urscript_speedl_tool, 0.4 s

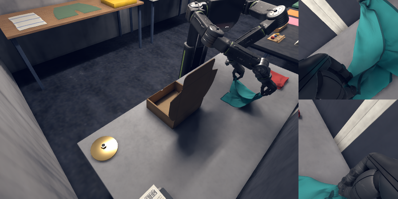R 680 661 702, 0 100 0, 94 0 -33, 0, tips 13 32 105, 20 37 104, 7 41 107, -9 36 47, -18 35 43. L 613 715 915, 0 100 0, -88 0 48, 0, tips 14 -35 102, 19 -46 105, 5 -45 104, -9 -36 47, -19 -35 43. Base. Camera 796, 1 71 70, 100 -1 0

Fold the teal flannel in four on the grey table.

speedl(in_tool([0.001, 0.001, -0.028, 0.00, 0.00, 0.00]), a=5) # right
rq_move(253) # right
set_thumb([0.000, 0.000, 0.000]) # right
set_index([0.000, 0.000, 0.000]) # right
set_middle([0.000, 0.000, 0.000]) # right
set_ring([0.000, 0.000, 0.000]) # right
set_little([0.000, 0.000, 0.000]) # right
speedl(in_tool([-0.024, -0.014, -0.064, 0.00, 0.01, 0.31]), a=5) # left
rq_move(255) # left
set_thumb([0.002, -0.007, -0.003]) # left
set_index([-0.001, 0.004, -0.001]) # left
set_middle([0.001, 0.003, -0.003]) # left
set_ring([0.000, 0.000, 0.000]) # left
set_little([0.000, 0.000, 0.000]) # left
set_base([0.000, 0.000, 0.000])
